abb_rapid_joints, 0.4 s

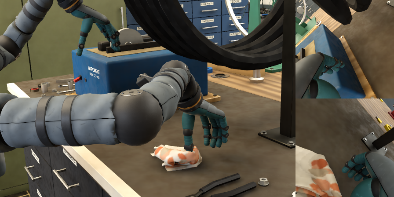R joints 95 46 -92 96 -107 58 -147, 541 -129 42, 2 1 -100, 93 38 2, 63, tips 15 7 124, 21 86 125, 4 84 125, -13 84 122, -27 87 109. L joints 99 55 -51 99 77 -107 37, 456 253 238, 0 0 -100, -100 0 0, 96, tips 15 12 123, 21 -106 124, 4 -106 125, -13 -107 122, -28 -104 102. Torso joints 674. Camera 15 -897 420, 44 86 -27, 88 -47 -5
T_ROB_R: MoveAbsJ [95.0,46.0,-92.3,95.8,-106.6,57.6,-146.6], vmax, fine, tool0;
T_ROB_R: g_MoveTo 63.2;
T_ROB_R: Set_thumb [15.4,7.0,124.3];
T_ROB_R: Set_index [21.5,86.0,125.4];
T_ROB_R: Set_middle [3.7,84.5,125.4];
T_ROB_R: Set_ring [-12.6,84.1,121.6];
T_ROB_R: Set_little [-27.4,86.8,109.2];
T_ROB_L: MoveAbsJ [99.2,55.5,-51.4,99.5,76.6,-106.8,36.7], vmax, fine, tool0;
T_ROB_L: g_MoveTo 96.0;
T_ROB_L: Set_thumb [15.0,12.0,123.1];
T_ROB_L: Set_index [21.1,-105.7,124.2];
T_ROB_L: Set_middle [4.0,-106.2,125.3];
T_ROB_L: Set_ring [-12.6,-106.9,121.5];
T_ROB_L: Set_little [-28.1,-104.4,102.2];
Set_torso [674.1];

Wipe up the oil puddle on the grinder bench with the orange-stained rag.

T_ROB_R: MoveAbsJ [100.6,50.4,-88.9,98.1,-100.0,64.1,-150.8], vmax, fine, tool0;
T_ROB_R: g_MoveTo 62.8;
T_ROB_R: Set_thumb [15.2,8.1,124.7];
T_ROB_R: Set_index [21.4,86.1,125.7];
T_ROB_R: Set_middle [3.7,85.7,125.3];
T_ROB_R: Set_ring [-12.2,86.0,121.5];
T_ROB_R: Set_little [-27.4,87.8,108.9];
